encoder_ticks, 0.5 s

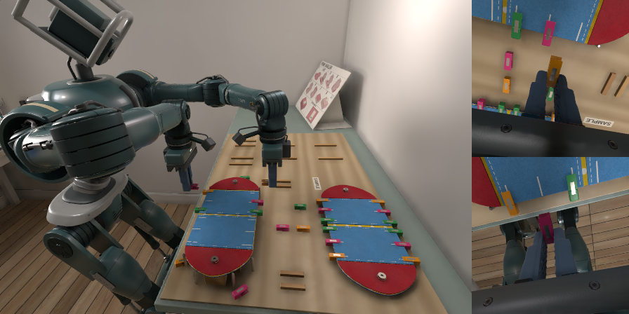R joints 108 34 -102 131 -80 80 -85, 303 -91 102, 1 -1 -100, -1 -100 1, 11. L joints 92 -9 -86 47 -91 94 56, 538 -75 110, 1 0 -100, 0 100 0, 11. Torso joints 328. Base. Camera 547 -679 494, -15 88 -45, 99 14 -7
3277,2434,891,3539,1139,2953,1084,11,3100,1949,1066,2587,1016,3114,2684,11,328,0,0,2048

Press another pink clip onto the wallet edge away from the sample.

3274,2425,895,3534,1140,2951,1085,0,3099,1949,1066,2587,1016,3114,2684,0,328,0,0,2048
